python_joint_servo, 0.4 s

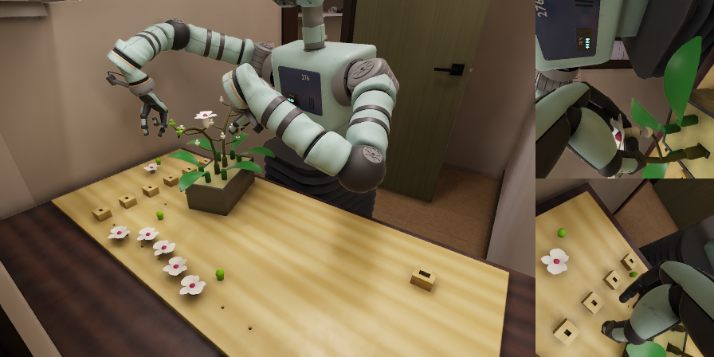R joints 113 51 -96 80 159 -110 -113, 539 -150 182, 35 18 -92, -90 -21 -38, 17, tips 13 19 105, 12 61 105, 6 36 62. L joints 63 47 -33 119 144 -95 -62, 368 34 198, 22 -57 -79, 92 39 -3, 5, tips 14 -21 90, 16 -42 91, 5 -37 54. Torso joints 209. Base. Camera 759 692 474, -52 -70 -49, -80 61 -3
right.servo_j([1.969, 0.899, -1.679, 1.401, 2.780, -1.916, -1.976])
right.gripper.move(0.017)
right.move_thumb(0.013, 0.019, 0.105)
right.move_index(0.012, 0.061, 0.105)
right.move_middle(0.006, 0.036, 0.062)
left.servo_j([1.098, 0.818, -0.569, 2.069, 2.514, -1.652, -1.085])
left.gripper.move(0.005)
left.move_thumb(0.014, -0.021, 0.090)
left.move_index(0.016, -0.042, 0.091)
left.move_middle(0.005, -0.037, 0.054)
torso.move(0.209)
base.move(0.000, 0.000, 0.000)

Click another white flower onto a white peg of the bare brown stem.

right.gripper.move(0.018)
right.move_thumb(0.013, 0.018, 0.105)
left.servo_j([1.094, 0.806, -0.578, 2.069, 2.497, -1.647, -1.085])
left.gripper.move(0.000)
left.move_thumb(0.014, -0.023, 0.090)
left.move_index(0.017, -0.037, 0.088)
